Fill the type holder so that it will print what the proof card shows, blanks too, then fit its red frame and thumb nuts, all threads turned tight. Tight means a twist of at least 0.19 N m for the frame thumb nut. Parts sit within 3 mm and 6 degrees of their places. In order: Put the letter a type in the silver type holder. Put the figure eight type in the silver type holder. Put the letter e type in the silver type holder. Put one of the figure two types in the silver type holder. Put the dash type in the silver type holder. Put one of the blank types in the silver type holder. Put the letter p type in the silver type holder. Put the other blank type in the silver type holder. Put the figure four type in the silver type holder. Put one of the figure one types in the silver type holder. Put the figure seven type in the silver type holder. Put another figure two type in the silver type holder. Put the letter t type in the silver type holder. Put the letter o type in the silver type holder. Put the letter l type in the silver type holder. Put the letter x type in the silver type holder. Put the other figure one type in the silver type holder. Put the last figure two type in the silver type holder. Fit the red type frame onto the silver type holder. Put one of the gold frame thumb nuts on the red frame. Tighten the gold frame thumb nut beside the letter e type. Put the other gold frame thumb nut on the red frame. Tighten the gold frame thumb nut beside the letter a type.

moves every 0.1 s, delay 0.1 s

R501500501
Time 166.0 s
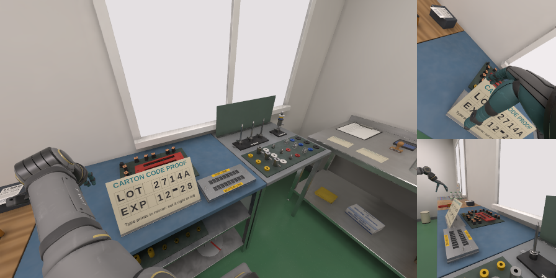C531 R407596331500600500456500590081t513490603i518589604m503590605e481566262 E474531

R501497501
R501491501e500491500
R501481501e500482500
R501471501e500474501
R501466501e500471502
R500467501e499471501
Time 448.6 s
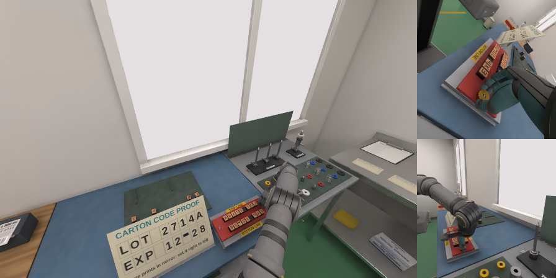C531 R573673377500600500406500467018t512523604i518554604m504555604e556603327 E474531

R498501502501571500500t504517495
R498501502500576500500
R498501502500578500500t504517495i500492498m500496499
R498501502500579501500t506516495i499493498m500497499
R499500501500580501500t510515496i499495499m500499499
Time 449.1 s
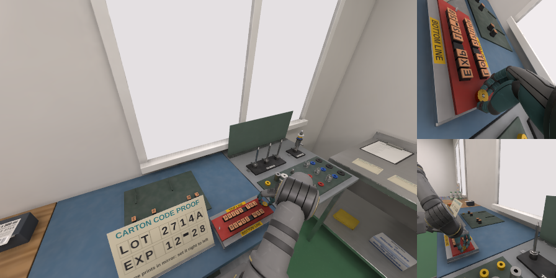C531 R572673378501600501415500553017t506522604i518552604m503552604e556583318 E474531

R499500501500579501500t509511498i499497500m500501500
R499500499499570501500t512508499i499499500
R497500496499556501500t509505500
R496500495499531501500t503500500m500499500
R496499496499507501500t499498500i501500499
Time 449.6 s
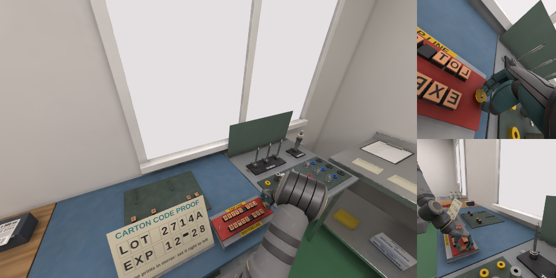C531 R573673379500600501488499599015t503525603i517552604m503553604e549570309 E474531

R496498498499485500500t499497500i501501499m500500499
R498496498499470500500t500497501i501501500m500502500
R499496498499462500500t501497500i500502500m500503500
R500496498499458500500t502495500i500505500m500505500
R501498498499457500500t507495501i500505501m500506501
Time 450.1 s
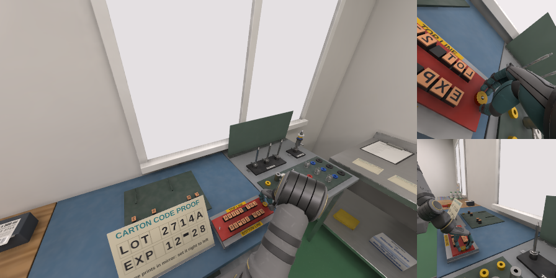C531 R572672378500600500464500593021t501520603i518554604m503554604e550570309 E474531

R501499498500457500500t509497501i500505501m500505501
R501501498500457500500t508499501m500504501
R501502499500457500500t506504501i499501501m500499501
R500503499500462500500t504506501i500497501m500496501
R500504500499469501500
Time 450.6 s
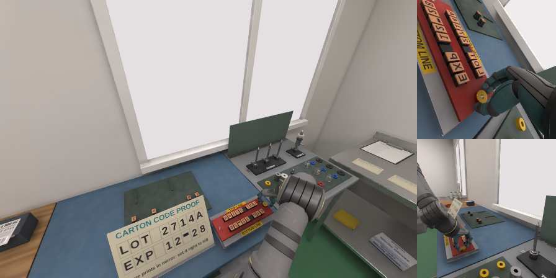C531 R572672377500600500419500558029t511518604i518560605m503559605e555578314 E474531

R500504500499480500500t501505500i500495500m500496500
Rt501505499i500497499m500498499
R499502500500496500500t500511497i499493498m500497499
Rt501516495i499491497m500495498
Rt501516495i499491497
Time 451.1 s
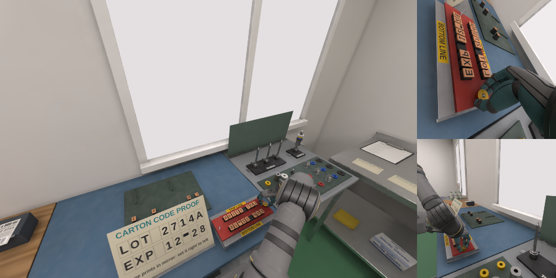C531 R572673377500600500408500538019t514524604i518555605m503555605e557585318 E474531

hold
R499501501500502500500i500491497m501494498
R499501501500511500500
R499501501500522500500t500514496i500492498
R498501502500537500500
R498501502500549500500e487470484
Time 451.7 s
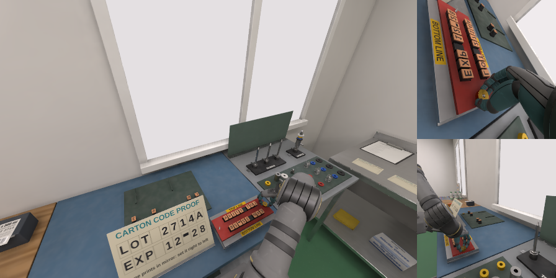C531 R572673377500600500412500548018t513524604i518554605m504555605e557583317 E474531

R498501502500557501500t502513496i499494498m500495498
R499501502500561501500t502512497i499495499m500496499
R499502502500555500500t502511497i499496499
R500502501500545500500t502509498i500497499m500498499
R500501501500523500500t501504499i500499499m500499499
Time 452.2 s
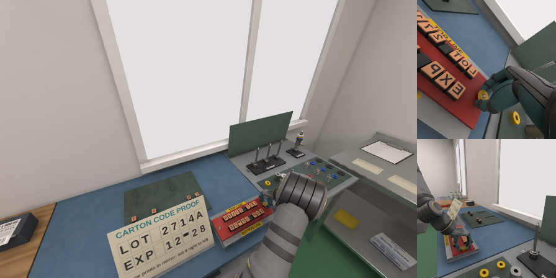C531 R572673378500600500464500593019t512523604i518553605m504554605e552572311 E474531

R500500500500500500500t501500500i500501500m500501500
R500499500500479500500t501499500m500501500
R500497500500465500500t500498500i500502500m500502500
R500497500500457500500t500498500i500503500m500503500
R501497499500453500500t499497500i500504500m500504500
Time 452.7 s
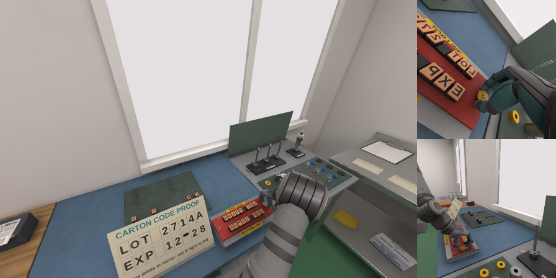C531 R572673378500600500455500589023t513520604i518555605m504556605e551571310 E474531

R501498499500452500500t499497500
R501499499500452500500
R500501499499452500500t500499500i500502500m500501500
R500502499499453500500m500501500
R500503499499458500500i500502500m500501500
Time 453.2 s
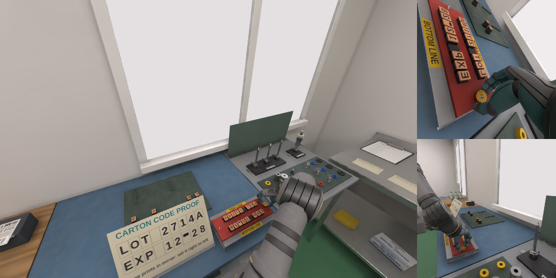C531 R572672377500600500411500545030t512517605i518559605m504560605e556581316 E474531

R500504499500466500500
R500504500500478500500
R500503500500488500500
Ri500501501
Rm500501501
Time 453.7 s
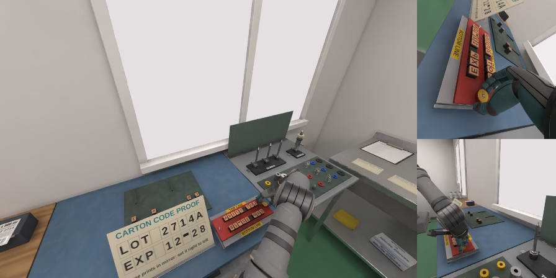C531 R572673377500600500400500509031t512517604i518561605m504560605e558591321 E474531

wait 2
R499502501t501502500i500499500m500499500
R499503502t501506499i500496499m500498499
Rt502517496i500489497m500494498
Rt503527491i499482495m500491497
Rt503531487i499480493m500490497
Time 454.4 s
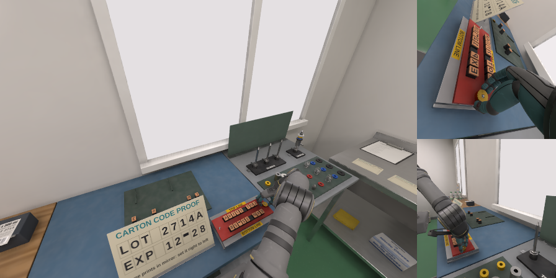C531 R572673378500600500400500508025t513521604i518558605m504559604e558592322 E474531

hold
Rt504530487i499481493m500493498
Ri500480493m500493498
hold
R498502502500502500500t505530486
R499502501500508500500
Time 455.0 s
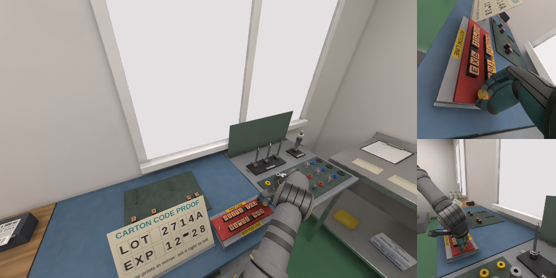C531 R573673378500600500400500508016t512524604i520554604m503553603e558592322 E474531

R499502500500515500500
R499502500500522500500t505530487i496483493
R499502500500525500500t505528487m500495498
R499502501500526500500t506527489i496484494e495482492
R499502501500525500500t508527489i497485494
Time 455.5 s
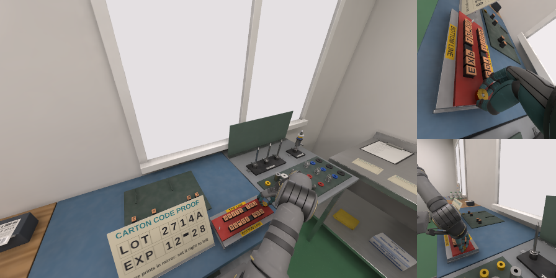C531 R573673378500600500403500525016t510524603i520553604m503553604e558588320 E474531

R499502501499519500500t510526489m501494498
Rt512526490
hold
Rt514525490i497487495m500494498
Rt515525490
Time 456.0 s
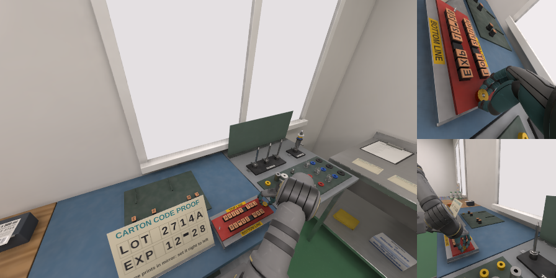C531 R573673378500600500411500545016t506525603i520552604m504554604e557584318 E474531

R499502501500502500500t516525490m500495498
hold
hold
R500502501500507500500t517525490
R500502501500511500500
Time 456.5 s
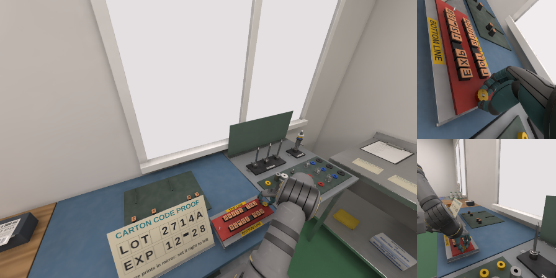C531 R572673378500600500411500546016t506524603i518553604m504553604e557583318 E474531

R500502501500511500500t518526489i498486495
hold
hold
R499502500
hold
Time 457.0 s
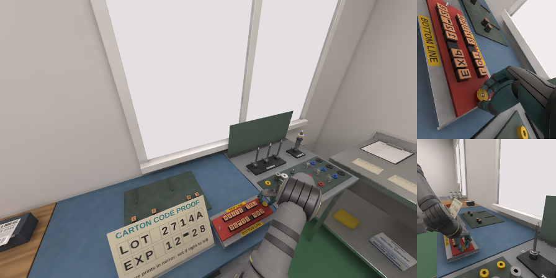C531 R573673378500600501415499552016t506524603i518553604m504552603e556582317 E474531

hold
Rt513520493i499489496m500497499
Rt506507499i500496499m500499500
Rt500499500i500501500m500501500
Ri500501500m500502500
Rt500498500i500502500m500502500
Rt501498500i500503501m500503500
Rt502493500i500508501m500506500
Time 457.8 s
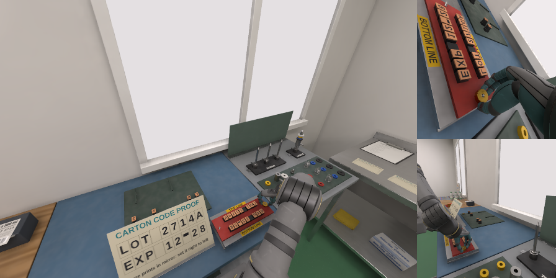C531 R572673378500600500415499553020t506522603i518554604m504554604e556582317 E474531

Rt504491500i500514501m500508501
Rt505494500i500516501m500507501
Rt504497501i500516501m500505501
Rt503500501i500513501m500503501
R499501501m500503501
